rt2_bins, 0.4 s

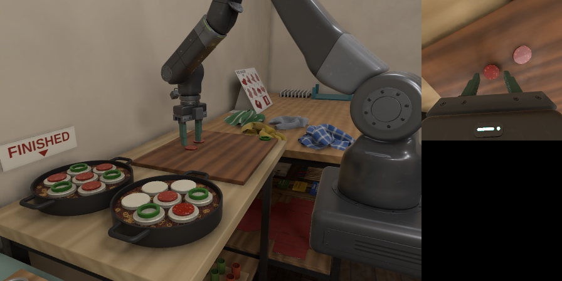R 594 -192 45, 0 0 -100, -30 -95 0, 55. Base. Camera 140 616 320, 41 -87 -29, -91 -42 -1

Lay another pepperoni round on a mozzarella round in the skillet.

0 128 129 119 128 128 128 137 128 128 128
